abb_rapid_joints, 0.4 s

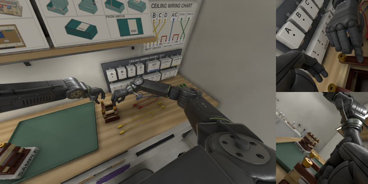R joints 60 40 -72 79 143 -57 -87, 517 -55 115, -4 60 -80, -5 80 60, 0, tips 17 37 67, 14 42 105, 5 37 62, -9 33 56, -18 32 50. L joints 108 25 -122 96 83 -32 36, 559 16 143, 0 0 -100, -73 68 0, 29, tips 12 -19 105, 20 -60 105, 5 -60 105, -9 -33 55, -18 -33 50. Torso joints 716. Base. Head -25 44. Camera 123 -34 571, 65 -30 -69, -42 -91 0
T_ROB_R: MoveAbsJ [60.2,40.1,-71.8,78.7,143.5,-57.1,-87.3], vmax, fine, tool0;
T_ROB_R: g_MoveTo 0.0;
T_ROB_R: Set_thumb [17.5,37.2,67.4];
T_ROB_R: Set_index [14.0,42.4,105.3];
T_ROB_R: Set_middle [5.0,36.7,62.1];
T_ROB_R: Set_ring [-8.5,33.4,56.1];
T_ROB_R: Set_little [-18.5,32.3,50.2];
T_ROB_L: MoveAbsJ [108.4,24.7,-121.9,95.6,83.2,-32.2,35.6], vmax, fine, tool0;
T_ROB_L: g_MoveTo 28.6;
T_ROB_L: Set_thumb [12.3,-18.6,104.5];
T_ROB_L: Set_index [20.2,-59.7,105.3];
T_ROB_L: Set_middle [5.2,-59.9,105.5];
T_ROB_L: Set_ring [-8.8,-33.5,55.1];
T_ROB_L: Set_little [-18.0,-32.7,50.1];
Set_torso [716.3];
Set_base [0.0,0.0,0.0];
Set_head [-25.0,43.9];

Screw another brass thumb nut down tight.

T_ROB_R: MoveAbsJ [59.6,39.4,-72.5,77.2,142.7,-57.2,-88.1], vmax, fine, tool0;
T_ROB_R: Set_thumb [17.4,37.3,67.4];
T_ROB_R: Set_index [22.0,14.4,88.3];
T_ROB_R: Set_middle [4.9,35.9,62.6];
T_ROB_R: Set_ring [-8.3,33.2,56.3];
T_ROB_R: Set_little [-18.4,32.3,50.1];
T_ROB_L: MoveAbsJ [107.7,24.2,-121.9,94.6,83.2,-32.0,35.4], vmax, fine, tool0;
T_ROB_L: g_MoveTo 28.5;
T_ROB_L: Set_thumb [12.2,-18.4,104.5];
T_ROB_L: Set_index [20.2,-59.8,105.3];
T_ROB_L: Set_middle [5.2,-60.1,105.6];
T_ROB_L: Set_ring [-8.8,-33.4,55.1];
T_ROB_L: Set_little [-17.4,-32.5,49.8];
Set_torso [715.1];
